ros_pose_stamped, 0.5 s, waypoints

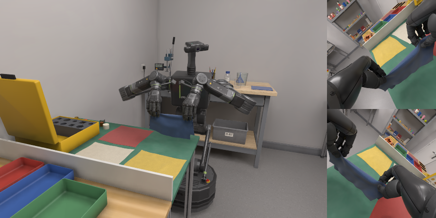R 546 -83 942, 2 8 -100, 99 16 3, 1, tips 16 44 122, 21 58 125, 5 60 124, -13 56 122, -27 57 109. L 546 81 942, 2 -7 -100, -99 15 -3, 0, tips 15 -38 125, 21 -53 126, 4 -52 126, -13 -47 121, -27 -49 109. Base. Camera 1589 303 1307, -91 -31 -29, -33 95 2
right_pose: {position: {x: 0.5458, y: -0.0830, z: 0.9419}, orientation: {x: -0.647, y: -0.761, z: -0.035, w: 0.019}}
right_gripper: {position: 0.0007}
right_thumb: {thumb_x: 0.0162, thumb_y: 0.0436, thumb_z: 0.1220}
right_index: {index_x: 0.0211, index_y: 0.0581, index_z: 0.1252}
right_middle: {middle_x: 0.0046, middle_y: 0.0604, middle_z: 0.1239}
right_ring: {ring_x: -0.0130, ring_y: 0.0557, ring_z: 0.1221}
right_little: {little_x: -0.0273, little_y: 0.0570, little_z: 0.1094}
left_pose: {position: {x: 0.5460, y: 0.0808, z: 0.9421}, orientation: {x: 0.650, y: -0.759, z: 0.034, w: 0.017}}
left_gripper: {position: 0.0000}
left_thumb: {thumb_x: 0.0151, thumb_y: -0.0377, thumb_z: 0.1253}
left_index: {index_x: 0.0208, index_y: -0.0526, index_z: 0.1262}
left_middle: {middle_x: 0.0039, middle_y: -0.0524, middle_z: 0.1260}
left_ring: {ring_x: -0.0125, ring_y: -0.0467, ring_z: 0.1212}
left_little: {little_x: -0.0272, little_y: -0.0493, little_z: 0.1088}
base: {forward: 0.0000, left: 0.0000, turn_left: 0.000}

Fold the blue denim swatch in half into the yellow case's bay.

right_pose: {position: {x: 0.5627, y: -0.1047, z: 0.9517}, orientation: {x: -0.647, y: -0.762, z: -0.028, w: 0.024}}
right_gripper: {position: 0.0000}
right_thumb: {thumb_x: 0.0171, thumb_y: 0.0556, thumb_z: 0.1169}
right_index: {index_x: 0.0206, index_y: 0.0482, index_z: 0.1218}
right_middle: {middle_x: 0.0046, middle_y: 0.0580, middle_z: 0.1229}
right_ring: {ring_x: -0.0129, ring_y: 0.0561, ring_z: 0.1219}
right_little: {little_x: -0.0272, little_y: 0.0570, little_z: 0.1094}
left_pose: {position: {x: 0.5548, y: 0.0577, z: 0.9521}, orientation: {x: 0.650, y: -0.759, z: 0.037, w: 0.015}}
left_gripper: {position: 0.0009}
left_thumb: {thumb_x: 0.0173, thumb_y: -0.0619, thumb_z: 0.1160}
left_index: {index_x: 0.0195, index_y: -0.0379, index_z: 0.1205}
left_middle: {middle_x: 0.0046, middle_y: -0.0449, middle_z: 0.1227}
left_ring: {ring_x: -0.0125, ring_y: -0.0473, ring_z: 0.1216}
left_little: {little_x: -0.0271, little_y: -0.0492, little_z: 0.1088}
base: {forward: -0.0004, left: -0.0008, turn_left: 0.000}
